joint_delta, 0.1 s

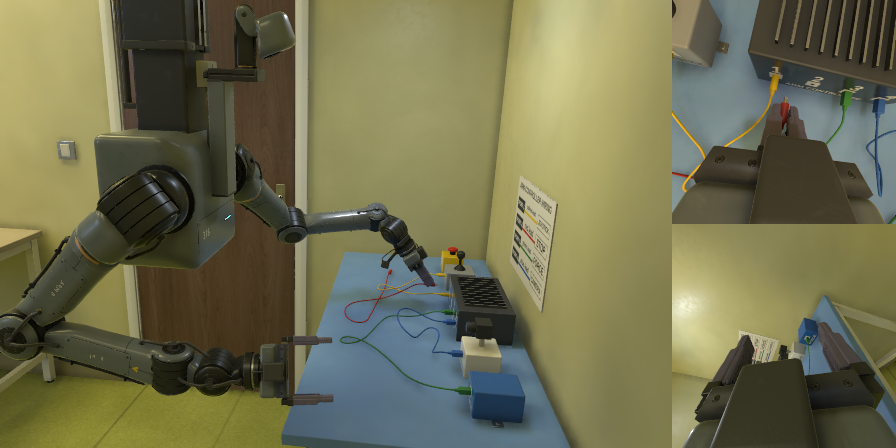R joints -50 -1 -1 134 -8 8 61, 363 -197 201, 99 15 4, 10 -45 -89, 94. L joints 19 44 7 70 -56 -36 50, 596 564 96, 59 3 -81, 4 -100 0, 11. Torso joints 461. Base. Camera 476 -1043 720, -12 96 -27, 99 13 2

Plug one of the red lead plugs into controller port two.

R500500500500500500501500 L521489476463525521459489
